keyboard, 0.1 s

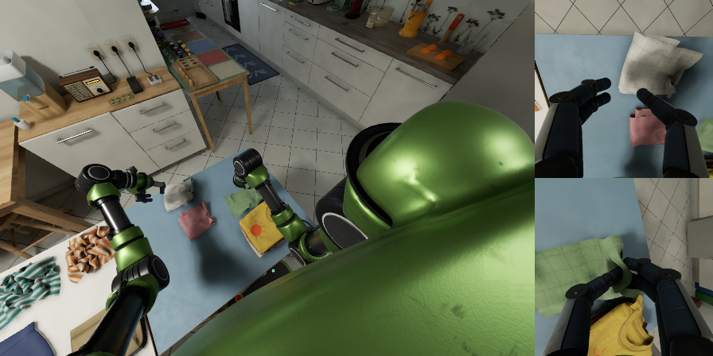R -50 699 411, 32 87 36, 83 -44 33, 0, tips 0 -6 143, 12 7 145, -12 7 145. L -484 692 346, -5 99 10, 86 0 51, 35, tips 0 27 145, 12 -26 147, -12 -26 147. Base. Camera 1619, 0 85 53, 100 0 0

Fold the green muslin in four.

R> a10 r1 s5 i1 l2
